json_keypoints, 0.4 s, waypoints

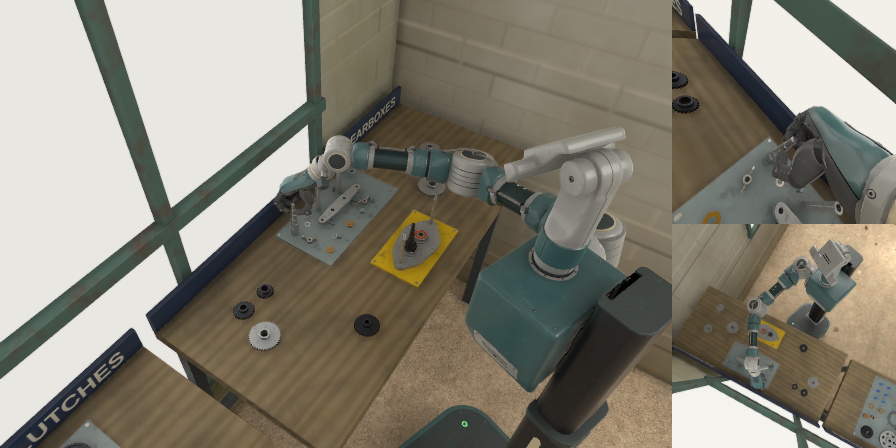R 675 142 82, -9 16 -98, 72 69 5, 6, tips 17 31 107, 18 62 108, 6 43 74, -10 40 66, -21 39 60. Base. Camera -183 626 1091, 55 -40 -73, -59 -81 0
{"arm": {"points": [685.7, 123.1, 200.1, 665.6, 133.1, 81.5, 684.5, 151.5, 82.8], "thumb": [17.3, 31.2, 106.6], "index": [17.8, 61.8, 108.2], "middle": [6.4, 43.4, 74.5], "ring": [-9.8, 40.2, 65.9], "little": [-21.3, 38.9, 59.6]}, "base": [0.0, 0.0, 0.000]}

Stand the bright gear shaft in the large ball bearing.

{"arm": {"points": [685.7, 123.1, 200.2, 667.8, 135.2, 81.7, 682.4, 149.3, 82.7], "thumb": [17.2, 35.9, 106.6], "index": [18.6, 55.2, 108.2], "middle": [6.3, 43.4, 74.6], "ring": [-9.8, 40.2, 65.7], "little": [-21.1, 38.9, 59.3]}, "base": [0.0, 0.1, 0.000]}
